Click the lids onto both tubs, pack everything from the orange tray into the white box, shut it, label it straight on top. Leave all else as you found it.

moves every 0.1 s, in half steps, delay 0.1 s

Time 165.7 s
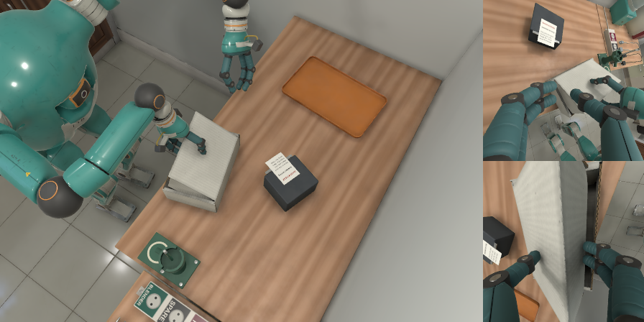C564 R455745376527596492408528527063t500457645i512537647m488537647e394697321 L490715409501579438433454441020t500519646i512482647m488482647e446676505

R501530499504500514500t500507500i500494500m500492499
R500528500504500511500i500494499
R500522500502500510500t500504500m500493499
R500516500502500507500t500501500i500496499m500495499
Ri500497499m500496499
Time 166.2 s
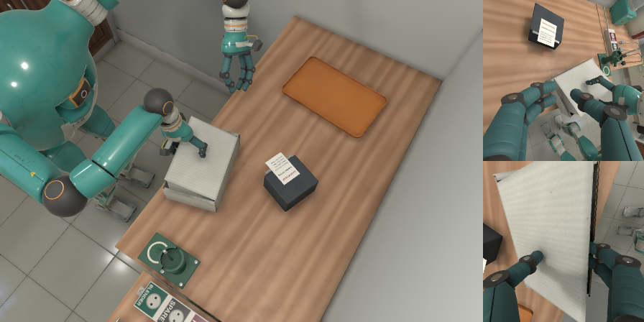C564 R455749376519598494406520528058t500461645i512536647m488536647e396700322 L490715409501579438433454441020t500519646i512482647m488482647e446676505

R501510499t500499501i500498500
Rt500499501m500497499
Ri500498500
Rt500499501
Rm500497500
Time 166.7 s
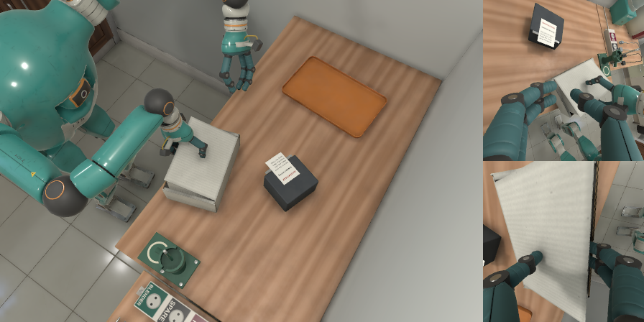C564 R455750376518598495406519527060t500460645i512538647m488537647e396700322 L490715409501579438433454441020t500519646i512482647m488482647e446676505

R501510499502500507500i500499500m500498500
R500512500502500510500t500501500i500499500m500499500
R497512500504500511500t500499500i500501500m500501500
R494512500504500514500t500497500i500502500m500502500
R493514502504500514500t500496500i500502500m500502500
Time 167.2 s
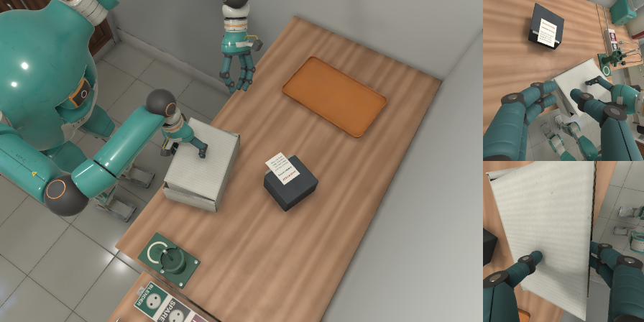C564 R454750376515599496405516528064t500459644i512540647m488540647e396700323 L490715409501579438433454441020t500519646i512482647m488482647e446676505

R493514502504500514500t500492501i500507500m500506500
R493514502504500511500t500482501i500516499m500516499
R493514502502500507500t500481500i500514499m500514499
R494514500500500506500t500483499i500509499m500509499
R497516500t500489499i500502500
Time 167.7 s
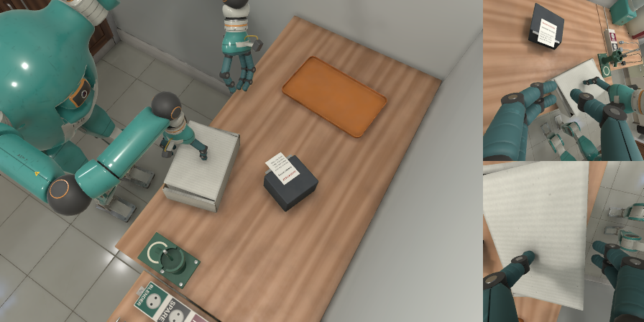C564 R452752377507600498404507528092t500444645i512554647m488553647e397702324 L490715409500579438433454441020t500519646i512482647m488482647e446676505

R500518500
R500518500t500497500
R500516500t500499500
R500518500t500501500
R500520500t500502501
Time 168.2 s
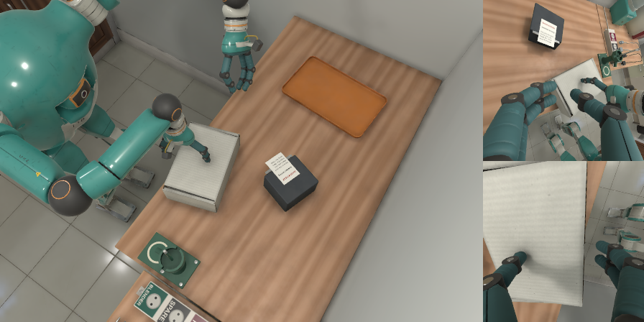C564 R452754377506600498404507528104t500435644i512556647m488556646e397703324 L490715409501579438433454441020t500519646i512482647m488482647e446676505

R500520500t500504501
R499518499t500505501
R499522499t500506501
R501500499500500503500t500508502
Rt500509502
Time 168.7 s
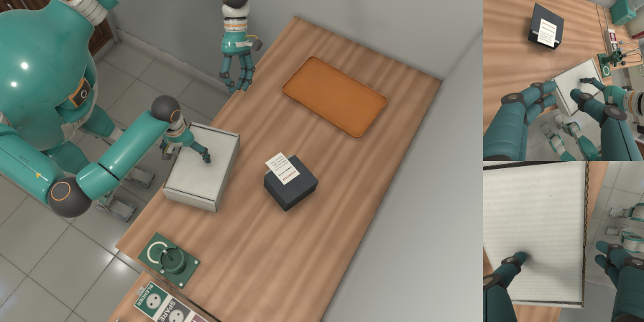C564 R452756377508600497404509528104t500435644i512556647m488556646e397704323 L490715409501579438433454441020t500519646i512482647m488482647e446676505

Rt500509502
Rt500507501
R497504503502500504500
hold
R496504502502500504500t500506501
R492500501500500500500t500506501
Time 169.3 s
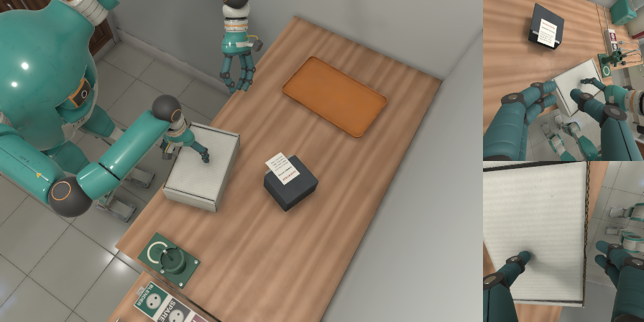C564 R452755377508600498404508528098t500441646i512556647m488556646e397704323 L490715409500579438433454441020t500519646i512482647m488482647e446676505

R487496502499500492500t500507501
R487496502494500479500
R492498501491500471500t500499499
R496504502491498471500t500496499
R503508500493498472500
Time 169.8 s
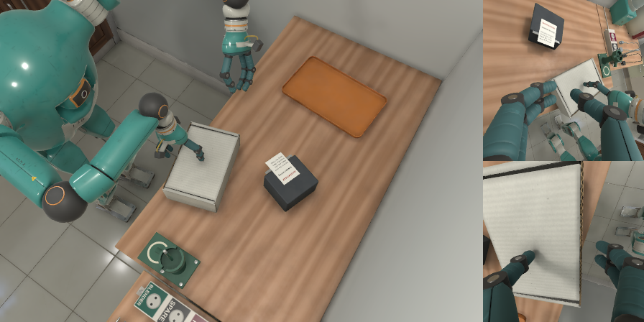C564 R450755377521598494406522528091t500447646i512556647m488556646e394703320 L490715409500579438433454442020t500519646i512482647m488482647e446676505

R511508496494500479500
R518504495496500486500
R527502494497500492500
R531502492498500496500
R532500491500500497500
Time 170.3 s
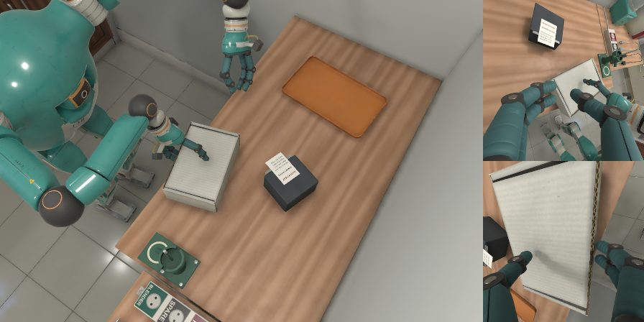C564 R454756376538592489412539526096t500444645i512556647m488556646e393704318 L490715409500579438433454441020t500519646i512482647m488482647e446676505

R526500491500500497500i500499500
R505496497500500497500
R490490502
R489492504
hold
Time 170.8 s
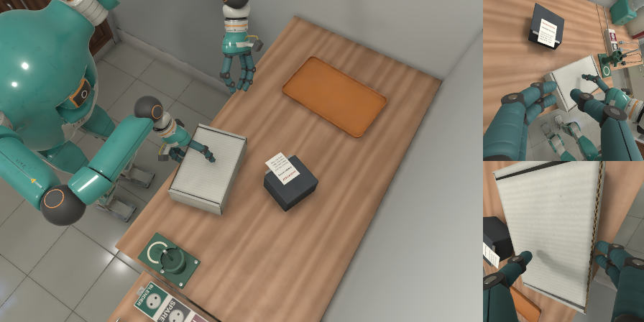C564 R458755375539591489412541526096t500443645i512556647m488556646e393704319 L490715409500579438433454441020t500519646i512482647m488482647e446676505

hold
R500498500m500498500 Lt500501500m500499500
R500480500t500509500i500491500m500490500 L504504496502506491500t500505500i500495500m500495500
R499458499500498500500t500512500i500488500m500487500 L506510490503512481500
R498438490501486496500i500488500m500487500 L512518484505520470500t500504500
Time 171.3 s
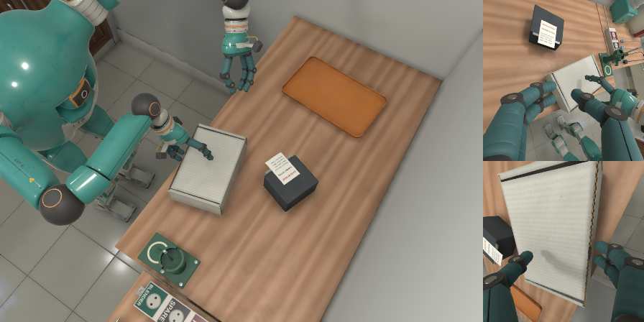C564 R457752375540591489412541525088t500447646i512552647m488552646e393703319 L491715409502579439429458443024t500521646i512480646m488480647e446676505

R502428480502474491500t500506500i500488500m500487500 L517524478506528460500
R505442467505460488500t500504500i500488500m500488500 L517526475509532454500
R509468460506448487500t500504500i500490500m500495500e438498443 L517526475510532453500
R511486454508444485500t500506500i500495500m500495500 L517528475509530454500
R513490455506444484500t500509500i500497500 L517528475507530453500
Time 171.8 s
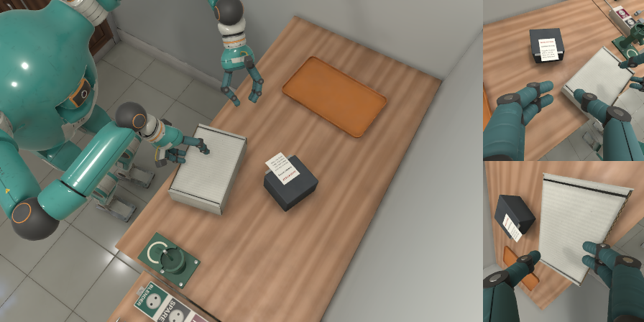C564 R459738368549587508413549497061t500457646i512535647m488536646e383698309 L495722403518580442407494464030t500524646i512477647m488477647e448678502

R514492457506444484500t500506499i500495499m500494499 L518528476507532453500
R514492457506442484500t500502500i500498500m500498500 L520526475507532453500
R513492455506442484500t500504499i500496499m500497500 L518528476509532454500e505504488
R514492457506444484500t500512498i500492499m500492499 L518528476510532453500
R515492459506446484500t500503500i500499500m500499500 L518526476508532451500
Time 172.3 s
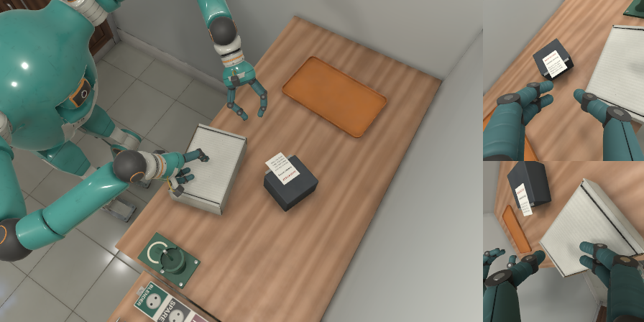C564 R462735357549578540433563460049t500465645i512531646m488532646e369704299 L501730396534572440408538493030t500524646i512477647m488477647e450680499

R512494465505452486500t500499501i500503501m500503501 L518528476507530453500
R508496475504464490500 L520530478507530456500
R505498486502478494500 L518530476509532454500
R504498493501488496500 L520528478507532453500
Rt500499500 L517528478507530453500
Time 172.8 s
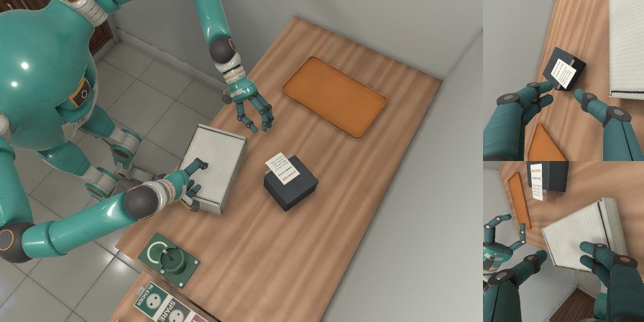C564 R465734350540571558456570444049t500467646i512532647m488533647e370710299 L507737389545559433435573521030t500524646i512477647m488477647e452684495

L517528481509528457500
L517522481506526463500
L513516485503518473500
L507510493502512483500
L503504497502506491500
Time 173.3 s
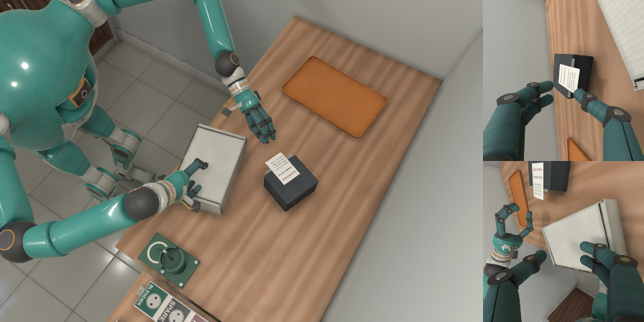C564 R465734350540571558457571444050t500466646i512532647m488533647e370711300 L511743384547548426469588537030t500524646i512477647m488477647e455692493

hold
hold
hold
L503516497t500497499i500502499m500502499
L507532493t500490497i500507498m500508498
L511548488500498500500t500497499i500502499m500502499
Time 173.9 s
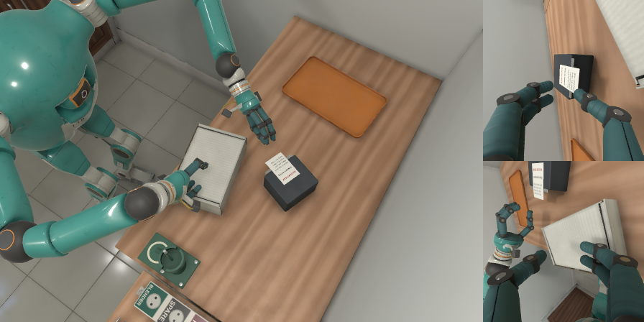C564 R465734350540571558457571444050t500466646i512532647m488533647e370711300 L511744384547547425472588538029t500524645i512477646m488477647e455694492

L513552485t500490497i500507498m500508498
L513546482t500502501i500500501m500499501
L516530479t500497500i500502500m500503500
L516514476t500505503i500498502m500497502
L515504474t500503502m500498501
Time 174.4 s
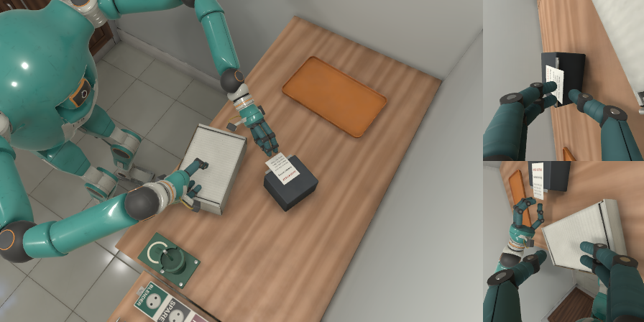C564 R465734350540571558457571444050t500466646i512532647m488533647e370711300 L515756380548547426471588538017t500517644i512482645m488483646e457704487

L516500476
L512500481
L506498490t500501500
hold
hold
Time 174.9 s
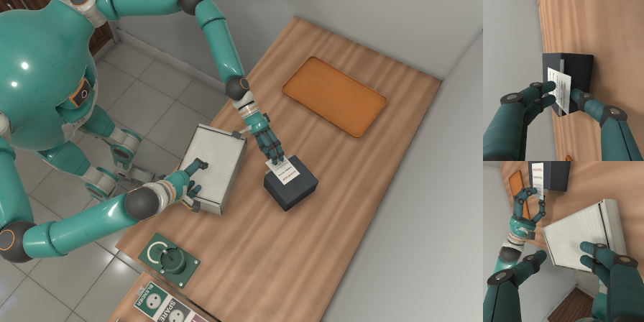C564 R465734350540571558457571444050t500466646i512532647m488533647e370711300 L518756374548547426471588538022t500520646i512481647m488481647e458703479

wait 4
L499500501
hold
hold
hold
Lt500494500i500505500m500505500
L500498500
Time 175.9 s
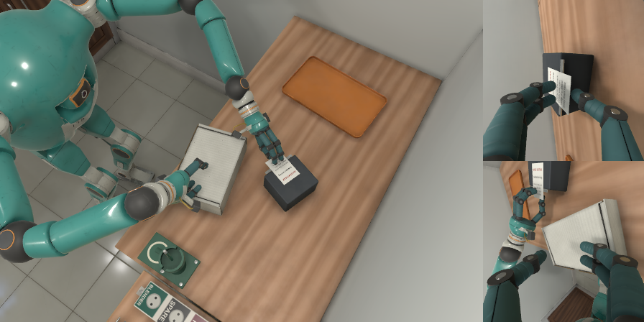C564 R465734350540571558457571444050t500466646i512532647m488533647e370711300 L518756374548547426471588538022t500520646i512481647m488481647e458703480

L500496500t500494500i500505500m500505500
L500496500t500494500i500506500m500505500
L500496500t500494500i500505500m500505500
Lt500494500i500506500m500505500
L500498500t500494500i500506500m500505500
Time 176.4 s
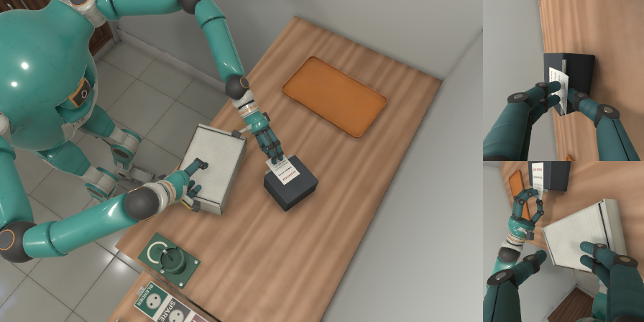C564 R465734350540571558457571444050t500466646i512532647m488533647e370711300 L518755374548547426471588538005t500510646i512489647m488488647e457702480

L500498500i500506500m500505500
Li500505500m500506500
Lt500495497i500504498m500503498
Lt500491495i500506496m500505497
Lt500487493i500508495m500507496
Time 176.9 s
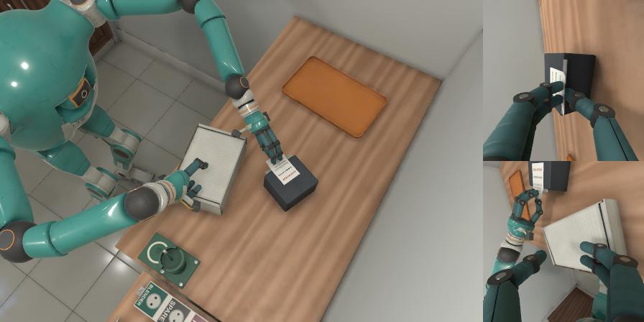C564 R465734350540571558457571444050t500466646i512532647m488533647e370711300 L518755374548547426471588538000t500507646i512493647m488493647e457702480

hold
Li500510496m500508496
L499498501
L499490501
L499478501
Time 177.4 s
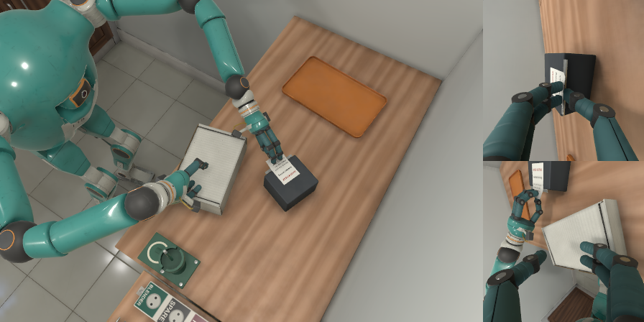C564 R465734350540571558457571444050t500466646i512532647m488533647e370711300 L518755374548547426471588538000t500506645i512493647m488493646e457702479

L498464506
L496452507e495456506
L492444512e492448512
Re500504500 L485440516500498500500e488446519
L466442526501494501500e488460540
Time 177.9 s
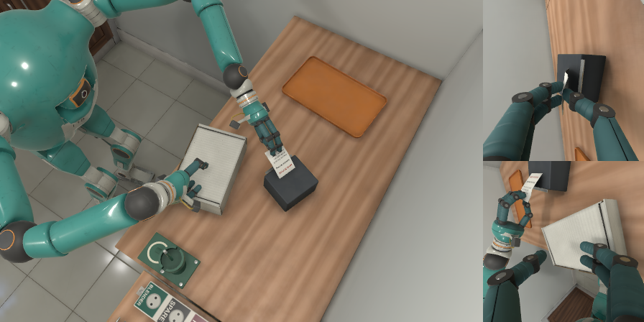C564 R465734350540571558457571444050t500466646i512532647m488533647e370711300 L517743376548547426471588537000t500505645i512493647m488493646e456693481

L441448528502488504500e488474553
L417468512505478507500e493490532
L403482489506470508500e499494492
L398492477506466508500e502488459
L398496474506464508500e500480436
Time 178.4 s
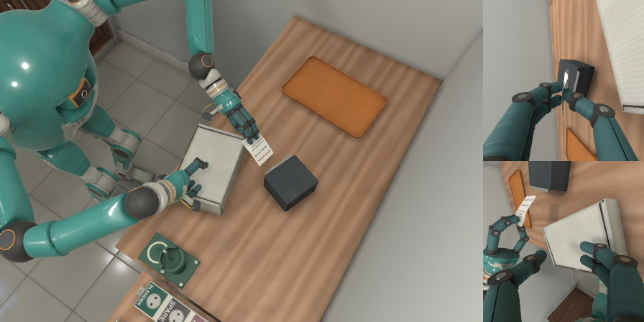C564 R465734350540571558457571444050t500466646i512532647m488533647e371711300 L497734379558552438460585534000t500505645i512493647m488493646e454687488

L398498474505464510500e496476417
L401498474505464510500
L409500476506466508500
L417502480506470508500
L441500485505478507500
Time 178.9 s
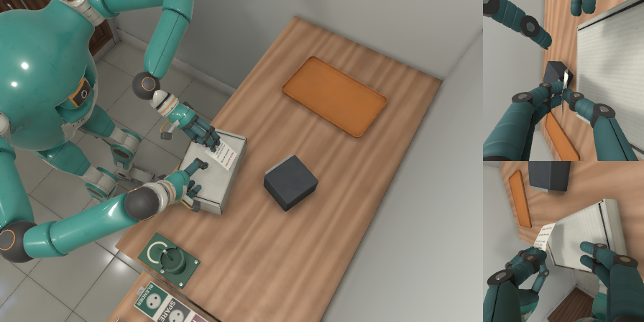C564 R465734350540571558457571444050t500466646i512532647m488533647e371711300 L471734373570560461444580523000t500505645i512493647m488493646e453681467

L463500491504486504500
L484500497
hold
hold
R509508514499500501500 L503512500
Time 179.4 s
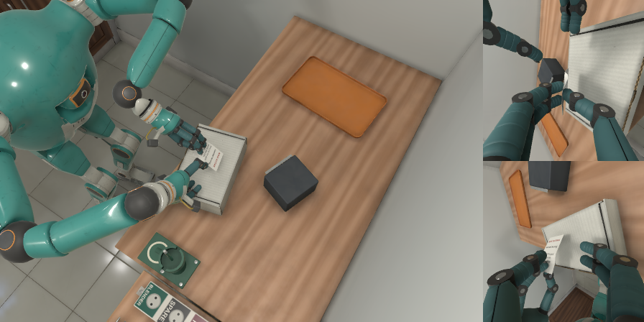C564 R465734350540571558457571444050t500466646i512532647m488533647e371711300 L464733372571563469440578520000t500505645i512493647m488493646e450679456

R517518529 L503524500503502500500
R527526545 L501532501504502498500
R535530555 L497534503504502498500
R535534557 L493534505
R533534553 L492532503
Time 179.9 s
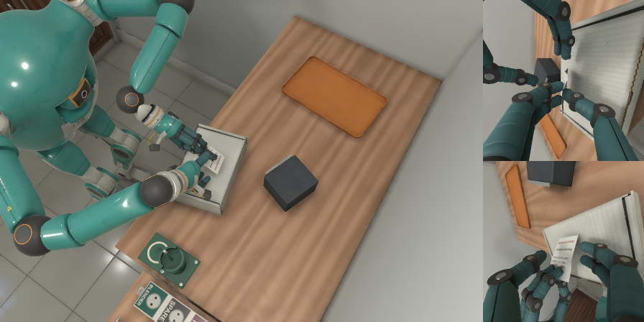C564 R471740360539571558456570443050t500466646i512532647m488533647e377713304 L464741372571563469441578523000t500505645i512493647m488493646e450682455

R525530544 L489532504
R518526537 L485532502
R512526532 L486528504t500490496i500509496m500507498
R507526528 L489522504t500492497i500508497m500505499
R504522517 L493512502
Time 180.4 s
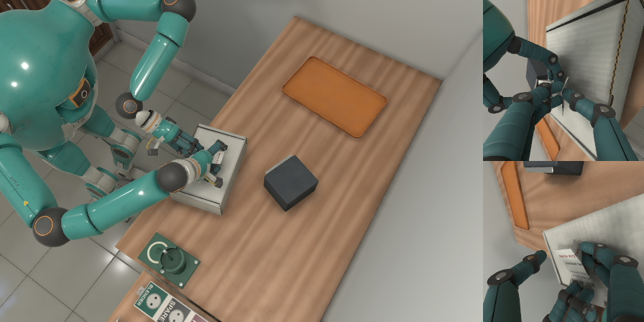C564 R477748371539571558456570443050t500466646i512533647m488534647e384717310 L460749373571563469441578523000t500506645i512493647m488493646e451687453

R500516506 Lm500505498
R499520501i500502500 Lt500492496i500507497
R500522503i500504500
R500522503i500506501 L503502500
R502520504i500508502m500505501
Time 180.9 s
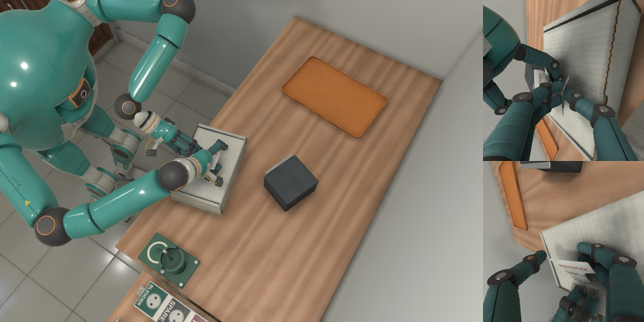C564 R477750372540571557456570443045t500466646i512528645m488529646e385718310 L460749373571563469441578523000t500506645i512493647m488493646e451688453

Ri500509502m500507501
Ri500511502m500508501
Rm500509502
Ri500513503m500509502
Ri500513503m500510502 L504500501
Ri500514503m500510502 L506500500
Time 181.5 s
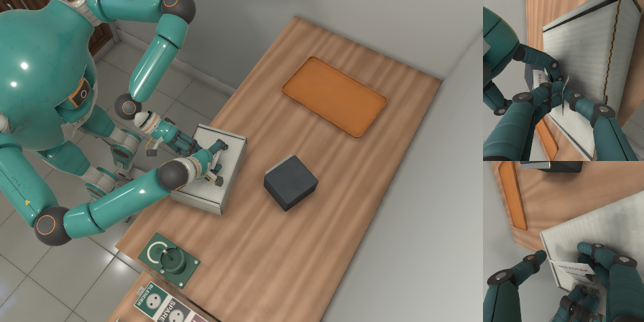C564 R477749372540572557456570443046t500466646i512528645m488529646e385718311 L460750373571563469441578523000t500506645i512493647m488493646e451688453

Ri500515503m500511502
hold
Ri500516502m500511501
Ri500516502m500511501
R500518503i500517502m500512501 L500494500
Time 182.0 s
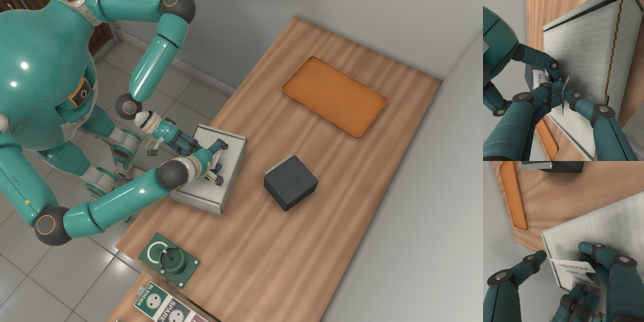C564 R477749372540572557457570443048t500466646i512530646m488531646e385718311 L460749373571563469441578523000t500506645i512493647m488493646e451688453

R500512503 L495482503
R500508500i500517502 L489466504
Rm500510501 L486454504e492466506
Re497502497 L488448505e491460508
Rm500507501 L490444505
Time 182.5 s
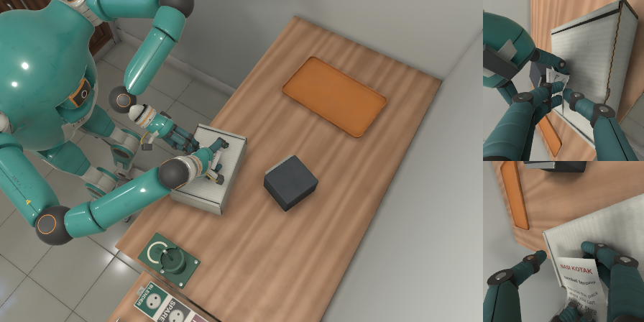C564 R477748372540571557457570443052t500466646i512534647m488536647e385718311 L457742374571563469441578523000t500506645i512493647m488493646e450683454

R495512490m500506500 L493450502
R491510476i500513500m500505500 L494464500
R487504457i500512500m500504500 L497478500
R484498440m500503500 L500490500
R478482435i500510500m500501500 L505500497
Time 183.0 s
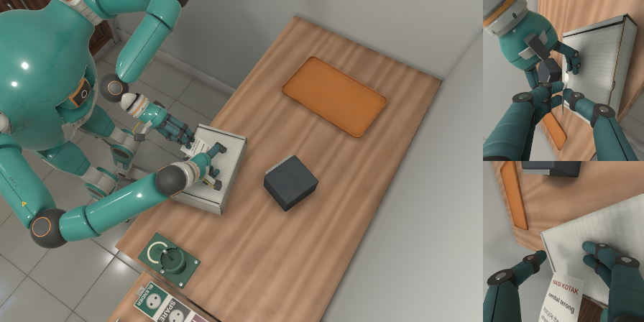C564 R475748367540571558457570443055t500466646i512537647m488538647e383717309 L456731375571563469441578523000t500506645i512493647m488493646e448676456

R468462434m500497500 L517506493
R462446440i500498500m500494500 L526510491
R463444448i500490499 L533512489
R471454461i500489499m500496499 L533512489
R480470474i500492499 L526510491
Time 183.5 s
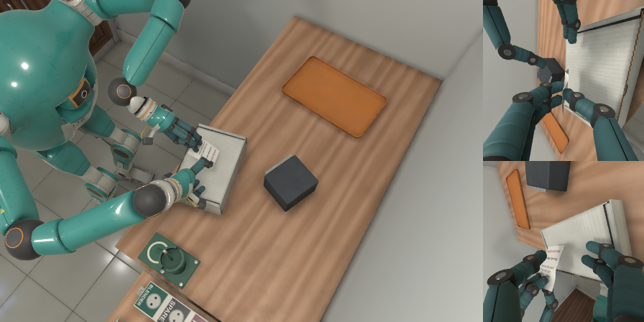C564 R467736351540571558456570444054t500466646i512539647m488534647e373712301 L462733373571563469441578523000t500506645i512493647m488493646e449678456

R489484485 L518506495
Ri500498500
hold
hold
hold
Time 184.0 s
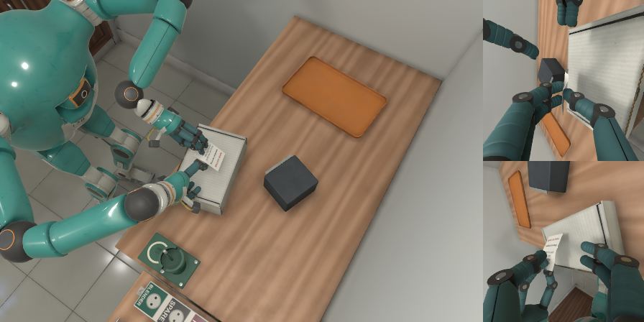C564 R465733349540571558456570443050t500466646i512533647m488533646e371710300 L465734372571563469441578523000t500506645i512493647m488493646e450679457

hold
L497500500
hold
R500500500
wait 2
L499512499501502499500
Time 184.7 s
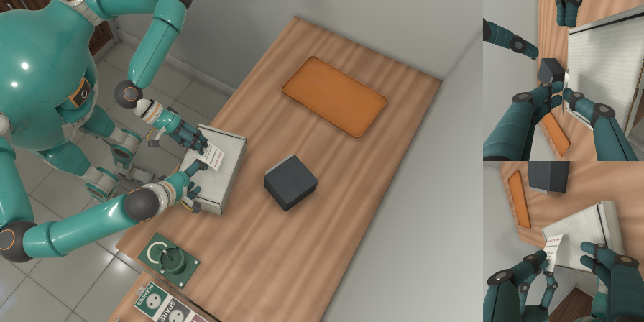C564 R465733349540571558456570443050t500466646i512533647m488533646e371710300 L464734372571563469441578523000t500506645i512493647m488493646e450679456

L499524499
L497532500503502500500
L496532502503502500500
L492532503
L489532504
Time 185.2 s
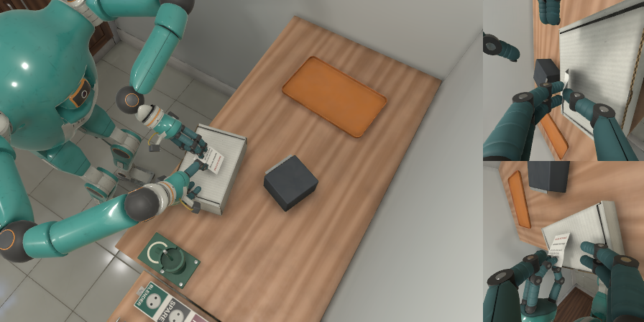C564 R465733349540571558456570443050t500466646i512533647m488533646e371710300 L464741372571563469442578525000t500506645i512493647m488493646e450682455

L488532505
L488530505
L489526504
L490522502
L493512502
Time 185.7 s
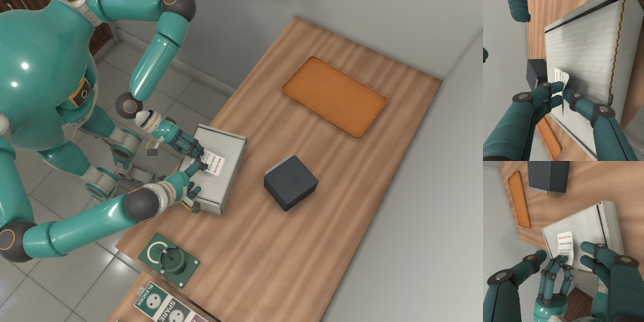C564 R465733349540571558456570443050t500466646i512533647m488533646e371710300 L460749373571563469442578525000t500506645i512493647m488493646e451687453

hold
hold
hold
R508504515
R519510533
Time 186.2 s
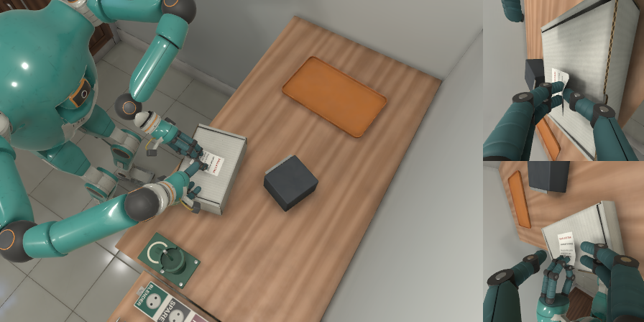C564 R465733349540571558456570444050t500466646i512533647m488533646e371710300 L460750373571563469442578525000t500506645i512493647m488493646e451688453

R530516551
R535518563
R537520567
R535522563
R527526551
